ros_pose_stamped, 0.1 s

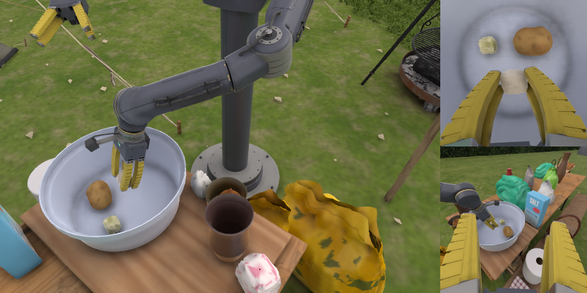R 594 -266 407, 83 49 -28, 49 -87 -9, 110. L 759 -19 118, 29 -17 -94, -51 -86 0, 38. Camera 1128 460 796, -63 -31 -71, -43 90 -1
right_pose: {position: {x: 0.5943, y: -0.2664, z: 0.4073}, orientation: {x: -0.780, y: -0.174, z: -0.572, w: 0.188}}
right_gripper: {position: 0.1101}
left_pose: {position: {x: 0.7594, y: -0.0185, z: 0.1181}, orientation: {x: 0.950, y: -0.259, z: 0.168, w: 0.046}}
left_gripper: {position: 0.0378}

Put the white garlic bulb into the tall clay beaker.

right_pose: {position: {x: 0.5943, y: -0.2664, z: 0.4074}, orientation: {x: -0.780, y: -0.174, z: -0.572, w: 0.188}}
left_pose: {position: {x: 0.7599, y: -0.0164, z: 0.1411}, orientation: {x: 0.950, y: -0.259, z: 0.168, w: 0.046}}
left_gripper: {position: 0.0283}
